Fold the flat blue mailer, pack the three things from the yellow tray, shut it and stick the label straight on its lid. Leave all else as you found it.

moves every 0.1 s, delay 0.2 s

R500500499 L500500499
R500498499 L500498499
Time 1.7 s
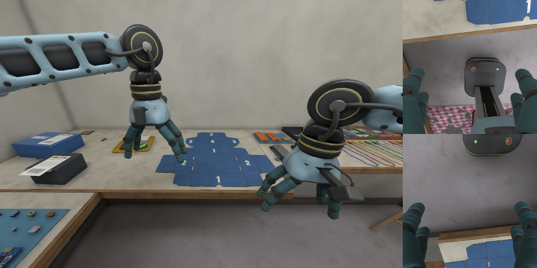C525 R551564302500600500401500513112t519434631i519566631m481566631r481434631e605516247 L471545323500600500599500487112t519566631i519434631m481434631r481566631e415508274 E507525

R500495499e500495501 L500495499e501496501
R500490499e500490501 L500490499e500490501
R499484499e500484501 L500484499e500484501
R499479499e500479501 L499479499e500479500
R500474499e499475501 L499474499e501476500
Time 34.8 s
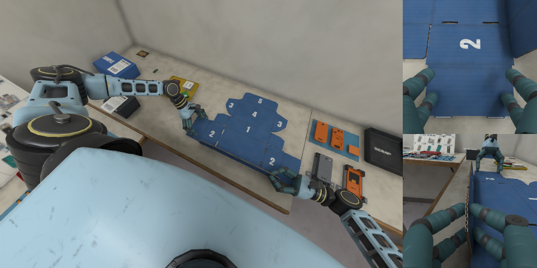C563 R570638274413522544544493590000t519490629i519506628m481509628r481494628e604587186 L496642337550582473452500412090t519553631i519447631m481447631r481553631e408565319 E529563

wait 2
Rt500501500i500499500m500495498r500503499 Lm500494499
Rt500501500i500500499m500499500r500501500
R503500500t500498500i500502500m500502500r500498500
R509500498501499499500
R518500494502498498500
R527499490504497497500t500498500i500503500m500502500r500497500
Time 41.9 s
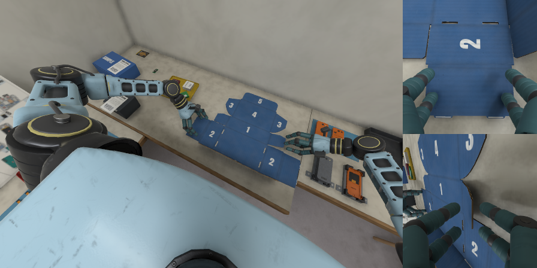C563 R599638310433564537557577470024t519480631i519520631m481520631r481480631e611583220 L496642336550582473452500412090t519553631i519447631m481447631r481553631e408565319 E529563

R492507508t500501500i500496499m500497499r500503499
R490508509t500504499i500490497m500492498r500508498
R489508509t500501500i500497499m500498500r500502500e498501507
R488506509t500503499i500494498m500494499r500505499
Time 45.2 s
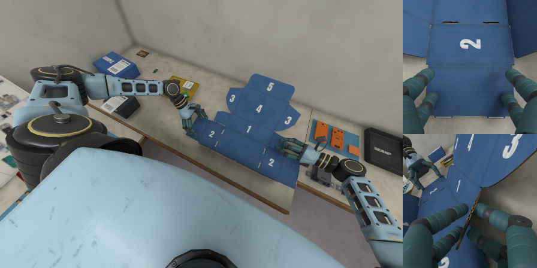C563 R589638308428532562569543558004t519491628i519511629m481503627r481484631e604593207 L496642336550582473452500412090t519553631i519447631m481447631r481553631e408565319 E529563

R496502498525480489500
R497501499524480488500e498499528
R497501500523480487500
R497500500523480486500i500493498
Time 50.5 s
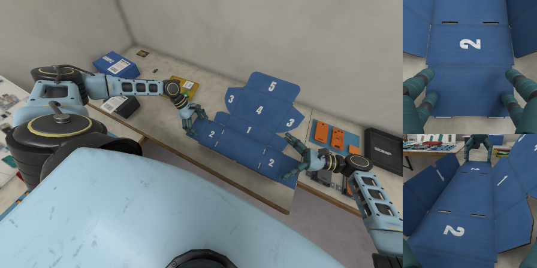C563 R585636295411533531533500594112t519405612i519593614m481592615r481406613e605593213 L496642336550582472451500413090t519553631i519447631m481447631r481553631e408565319 E529563

R483499490499512499500e502490464
R485498501499516498500i500497503m500497503r500502502
R488498506499516498500t500503502i500493505m500492506r500505504
R493497507499511498500t500504504i500491507m500490508r500508507
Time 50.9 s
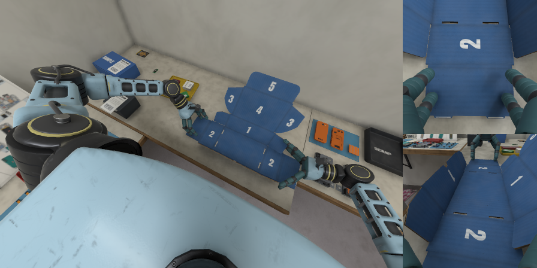C563 R579636287413536535537500593112t519407614i519594614m481594613r481406614e606591201 L496642336550582473451500413090t519553631i519447631m481447631r481553631e408565319 E529563

R496497506498506498500t500504503i500492506m500491507r500508506
R498496506498502498500t500501501i500497502m500496503r500504503
R499496505498501498500m500498501r500502501
R498495505499500498500t499500500i500499500m500498501r500501501
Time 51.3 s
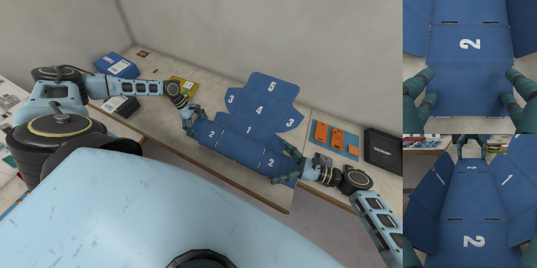C563 R578635289419539545549500587112t519411618i519585621m481586620r481413619e606588195 L496643336550582473451500413090t519553631i519447631m481447631r481553631e408565319 E529563

R498495505499500497500t500501500
R496494507498500497500m500498501
R493492510498500496500t500501501i500499501m500498502r500502502 Lr500501501
R490492512498500496500t500503502i500498501m500496502r500504502 Lm500495499
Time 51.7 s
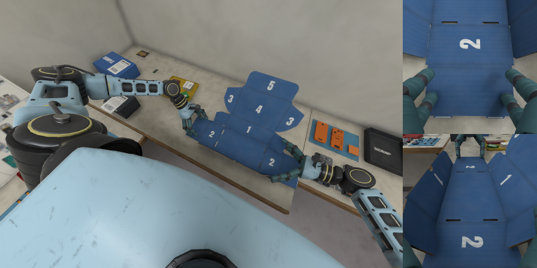C563 R577633290421542545549500587112t519411618i519584621m481585621r481413619e607587195 L496642336550582473451500413090t519553631i519447631m481447631r481553631e408565319 E529563

R487493513498500496500i500497502
R486495512i500498501
R487499511t500503502i500497502m500497502r500503502
R490504508t500503502i500496502m500495503r500505503
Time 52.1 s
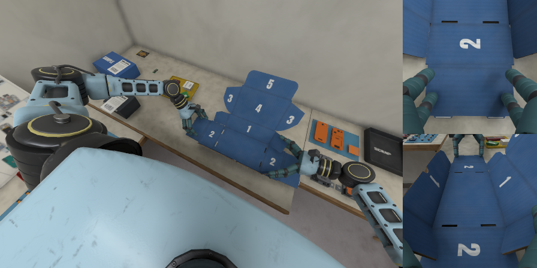C563 R575631293423546544549500587112t519413619i519582622m481582622r481416621e608586196 L496642336550582472451500413090t519553631i519447631m481447631r481553631e408565319 E529563

R493509505t500503502i500496502
R496511503t500504502i500495502m500492503r500507503
R498510502m500493503r500506503
R498507501i500498500m500495502r500505502
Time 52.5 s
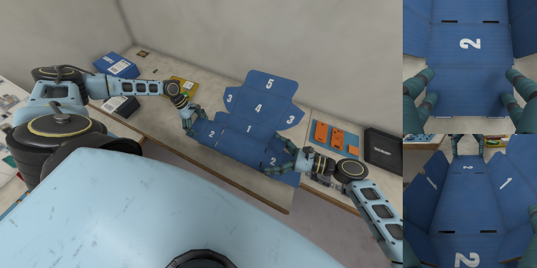C563 R572632295423547544549500587112t519417621i519578624m481581622r481417621e608587198 L496643336550582472451500413090t519553631i519447631m481447631r481553631e408565319 E529563

Rm500496502
R498502501r500504502
R498502501
R499502501 Lm500495500
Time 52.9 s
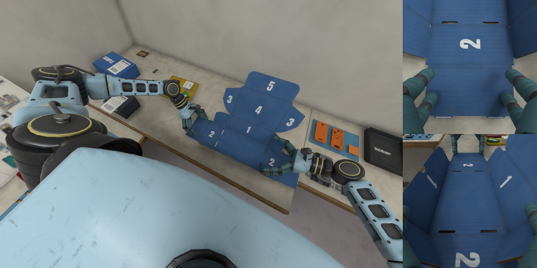C563 R572634295423547544549500587112t519420623i519575625m481579623r481419622e607588198 L496643336550582472451500413090t519553631i519447631m481447631r481553631e408565319 E529563

R499502501
hold
R499502501
hold
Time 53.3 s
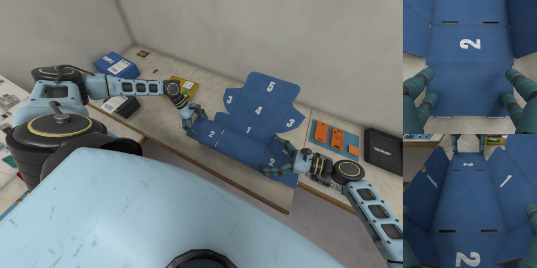C563 R572634295423547544549500587112t519420623i519575625m481579623r481419622e607588198 L496642336550582473451500413090t519553631i519447631m481447631r481553631e408565319 E529563

hold
Lr500500501
hold
hold
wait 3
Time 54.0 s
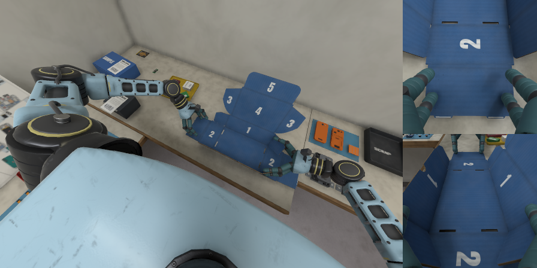C563 R572635295423547544549500587112t519420623i519575625m481579623r481419622e607588198 L496642336550582472451500413090t519553631i519447631m481447631r481553631e408565319 E529563

hold
hold
Lm500495499
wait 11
Lm500496500
hold
hold
hold
hold
Lr500500501
Lr500500501
Lr500500501
Lr500499500
Lr500499500
Lr500499500
Lr500500501
Rt500506502i500494503m500490505r500509505 Lr500500501
hold
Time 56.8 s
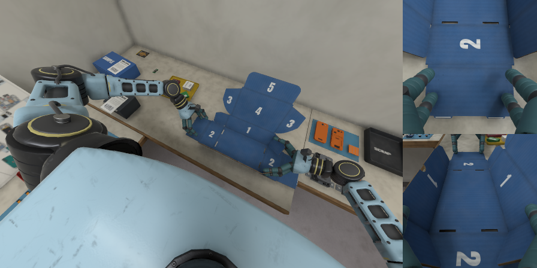C563 R572635295423547544549499587112t519420623i519575625m481579623r481420622e607588198 L496643336550582473451500413090t519553631i519447631m481447631r481553631e408565319 E529563

Rt500505502i500495503r500509505
hold
hold
R498501502m500494503
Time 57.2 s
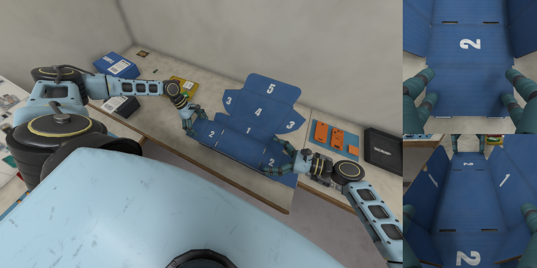C563 R572635295423547544549499587112t519426625i519570627m481575625r481422624e607588198 L496643336550582473451500413090t519553631i519447631m481447631r481553631e408565319 E529563

hold
R498502502
hold
R497502502
